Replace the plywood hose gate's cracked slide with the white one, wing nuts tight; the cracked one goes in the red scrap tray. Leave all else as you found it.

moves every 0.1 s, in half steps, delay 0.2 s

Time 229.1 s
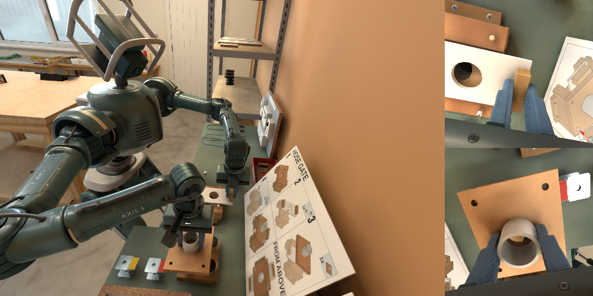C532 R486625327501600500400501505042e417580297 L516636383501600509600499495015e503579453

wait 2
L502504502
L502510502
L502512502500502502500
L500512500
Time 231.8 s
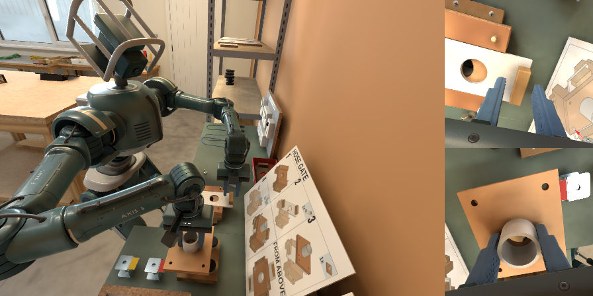C532 R486625328501600500400501505042e417580297 L516634385501600500600499501033e506580458

R516498596 L464494567500424502503e515496566
R516498604 L464498567502426502500e511500564
R516498604 L464500567502426502500e509502562
R516500602 L464502567500424502500e505502562
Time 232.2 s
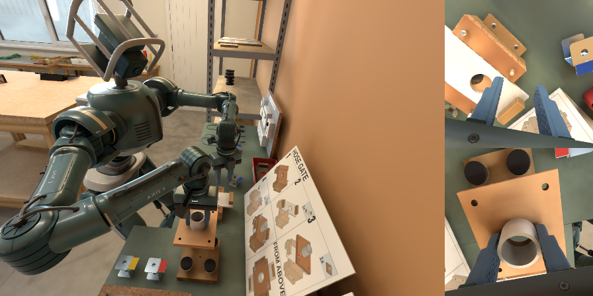C532 R490625350501600499400501505042e432580301 L507630401501600500582500558039e510577475

R516502602 L465502565500426502505
R516502604 L465500565500426502500
R516506598 L464502567502426502503
R512520576 L464504567502426502500
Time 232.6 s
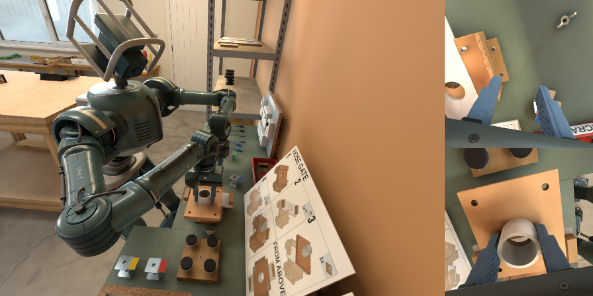C532 R493625372501600499400501505042e450581311 L499630415500600500538500592044e510578489

R507530550 L465510565500426500503
R503522526 L467532561500428500500
L469554555500436502500
L479562538502458502500e489530532
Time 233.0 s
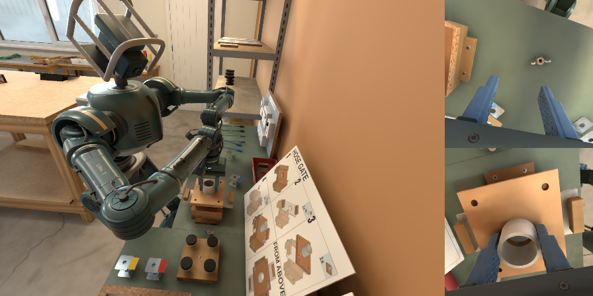C532 R495630384501600500400501505042e458584318 L493632428501600500491501600050e509579499

L490558518502478500500e494526512
L498536504500492500500e498512504
Le500502504
Re498492496
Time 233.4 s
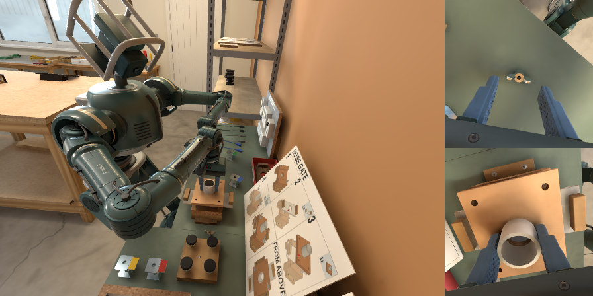C532 R495630385501600500400501505042e458584319 L489644434500600500464500593050e507585507

hold
hold
R500504500
R502508498
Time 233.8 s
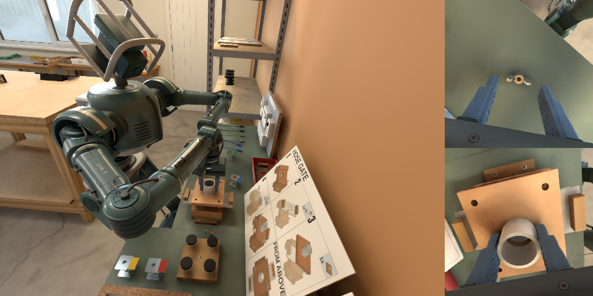C532 R495630385501600500400501505042e458583318 L489645434500600500464500593050e507585507

R502508498
R500506500
R500506500
R500506500
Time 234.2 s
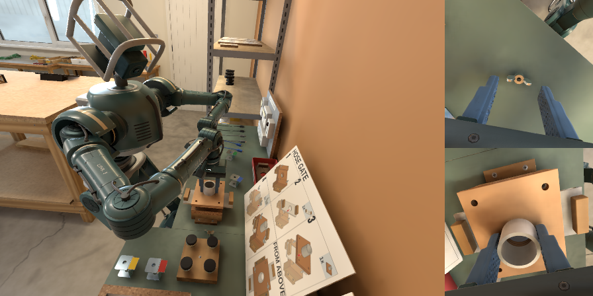C532 R495632384501600500400501505042e458584318 L489645434500600500464500593050e507585507

hold
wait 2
R500502500
R500506500
R500508500
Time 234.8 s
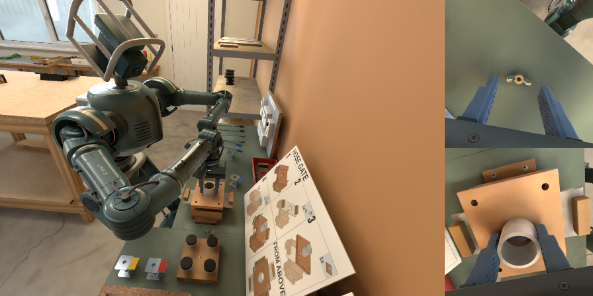C532 R495633384501600500400501505042e458584318 L489645434500600500464500593050e507585507

R500506500
R500506500
hold
hold
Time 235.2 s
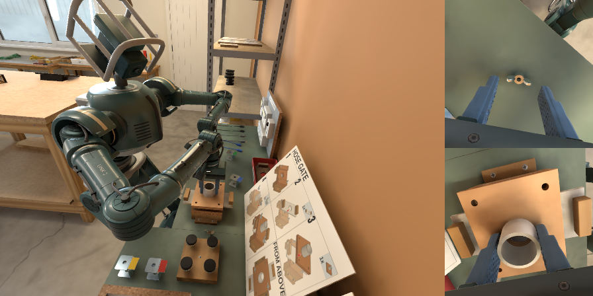C532 R495633384501600500400501505042e458585318 L489645434500600500464500593050e507585507

hold
R500506498
hold
R502506498 L500500500
R502506500
R502506502
hold
R500506502
hold
